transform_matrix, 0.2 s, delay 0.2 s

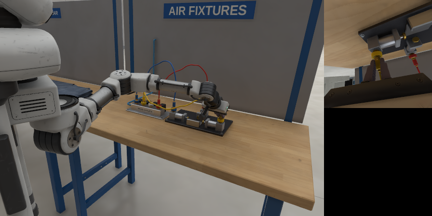R 953 -10 94, 70 20 -68, -28 96 0, 14. Camera 157 -655 490, 54 77 -35, 83 -56 2
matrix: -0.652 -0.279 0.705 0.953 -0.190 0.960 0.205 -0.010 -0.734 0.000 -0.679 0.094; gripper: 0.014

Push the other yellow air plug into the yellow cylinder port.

matrix: -0.646 -0.279 0.710 0.952 -0.189 0.960 0.204 -0.009 -0.739 -0.002 -0.673 0.098; gripper: 0.040
